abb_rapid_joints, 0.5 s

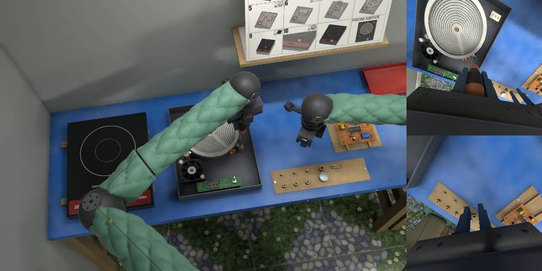R joints 65 43 -81 116 -111 90 23, 656 -121 117, 0 0 -100, 75 -66 0, 17. L joints 68 35 -74 107 73 -98 72, 732 77 201, 0 1 -100, 7 -100 0, 29. Torso joints 768. Base. Camera 105 317 1415, 46 -8 -89, -26 -96 -5
T_ROB_R: MoveAbsJ [64.7,42.7,-81.1,115.7,-110.7,90.3,23.2], vmax, fine, tool0;
T_ROB_R: g_MoveTo 17.5;
T_ROB_L: MoveAbsJ [68.5,35.1,-74.0,107.1,73.3,-98.0,72.4], vmax, fine, tool0;
T_ROB_L: g_MoveTo 28.9;
Set_torso [767.7];
Set_base [0.0,0.0,0.0];

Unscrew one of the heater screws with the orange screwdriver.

T_ROB_L: MoveAbsJ [63.2,34.0,-67.7,107.4,69.9,-102.0,133.4], vmax, fine, tool0;
T_ROB_L: g_MoveTo 0.0;
